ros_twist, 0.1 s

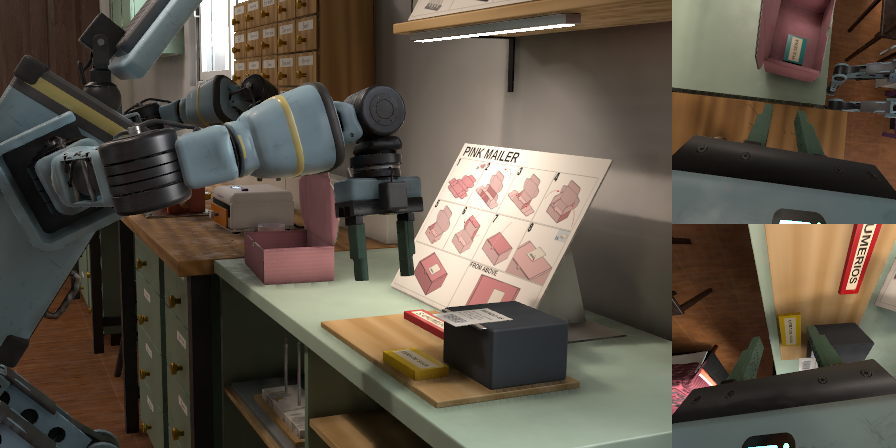R 472 -591 127, 3 -19 -98, 97 23 -2, 62. L 509 244 176, -1 -50 -87, -100 3 0, 32. Base. Camera 69 -1664 362, 30 94 -15, 95 -30 0

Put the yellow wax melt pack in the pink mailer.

right_twist: {linear: {x: 0.037, y: -0.112, z: -0.051}, angular: {x: -0.06, y: -0.10, z: -0.39}}
right_gripper: {position: 0.062}
left_twist: {linear: {x: 0.000, y: 0.000, z: 0.000}, angular: {x: 0.00, y: 0.00, z: 0.00}}
left_gripper: {position: 0.032}
cmd_vel: {linear: {x: 0.000, y: 0.000}, angular: {z: 0.00}}
